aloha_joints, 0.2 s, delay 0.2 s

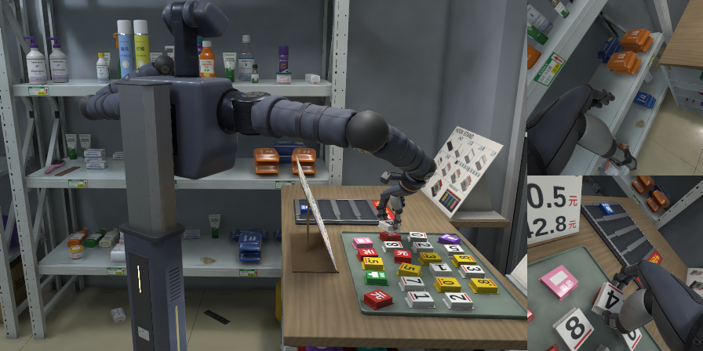R joints 100 97 -124 91 129 -53 -82, 374 -505 71, 0 0 -100, 57 82 0, 42, tips 15 20 124, 23 77 125, 7 77 125, -10 42 57, -22 42 51. L joints 25 81 8 139 81 -94 47, 384 325 329, 0 0 -100, -100 0 0, 96, tips 15 12 123, 21 -106 124, 4 -106 125, -12 -107 122, -28 -104 102. Torso joints 730. Base. Camera -928 -967 571, 79 56 -26, 58 -81 0
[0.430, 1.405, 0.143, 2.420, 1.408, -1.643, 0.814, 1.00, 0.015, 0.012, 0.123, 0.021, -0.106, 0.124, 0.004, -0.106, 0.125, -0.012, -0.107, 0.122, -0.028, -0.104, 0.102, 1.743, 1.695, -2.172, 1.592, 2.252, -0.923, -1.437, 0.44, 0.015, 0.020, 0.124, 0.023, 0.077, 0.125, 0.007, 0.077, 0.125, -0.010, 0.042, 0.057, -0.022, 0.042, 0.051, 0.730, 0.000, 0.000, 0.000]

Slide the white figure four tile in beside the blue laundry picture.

[0.430, 1.405, 0.144, 2.419, 1.408, -1.643, 0.814, 1.00, 0.015, 0.012, 0.123, 0.021, -0.106, 0.124, 0.004, -0.106, 0.125, -0.012, -0.107, 0.122, -0.028, -0.104, 0.102, 1.676, 1.452, -2.145, 1.723, 2.255, -0.966, -1.569, 0.28, 0.017, 0.047, 0.116, 0.022, 0.061, 0.122, 0.006, 0.063, 0.121, -0.010, 0.042, 0.057, -0.021, 0.041, 0.052, 0.730, 0.000, 0.000, 0.000]
